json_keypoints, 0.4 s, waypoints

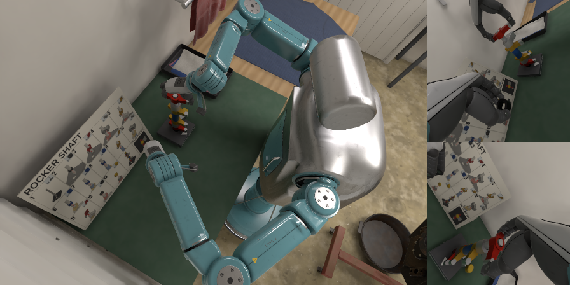R 509 -49 252, -2 -22 -97, 99 -10 0, 75, tips 15 3 125, 21 95 126, 4 90 126. L 530 180 203, 11 7 -99, -58 82 0, 24, tips 17 -26 124, 22 -66 125, 4 -65 125. Base. Camera 371 461 1012, -1 -44 -90, -97 -20 11
{"right": {"points": [511.7, -22.6, 369.2, 462.3, -44.3, 252.0, 556.4, -54.2, 252.4], "thumb": [15.2, 2.9, 124.9], "index": [21.1, 95.2, 125.7], "middle": [4.1, 89.9, 125.6]}, "left": {"points": [517.3, 171.9, 321.6, 517.6, 198.4, 202.5, 542.9, 162.6, 202.6], "thumb": [16.6, -26.3, 124.4], "index": [21.6, -65.7, 125.4], "middle": [4.2, -64.5, 125.5]}, "base": [0.0, 0.0, 0.000]}

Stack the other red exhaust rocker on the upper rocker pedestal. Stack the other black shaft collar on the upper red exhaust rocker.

{"right": {"points": [518.0, -21.4, 350.7, 472.0, -35.0, 233.7, 548.4, -59.1, 233.9], "thumb": [16.6, 18.0, 124.9], "index": [20.0, 81.5, 126.8], "middle": [3.8, 88.9, 125.5]}, "left": {"points": [517.2, 171.8, 321.8, 521.7, 192.2, 202.8, 538.5, 168.5, 202.9], "thumb": [17.7, -43.0, 119.5], "index": [20.9, -54.8, 122.3], "middle": [4.3, -58.9, 123.4]}}
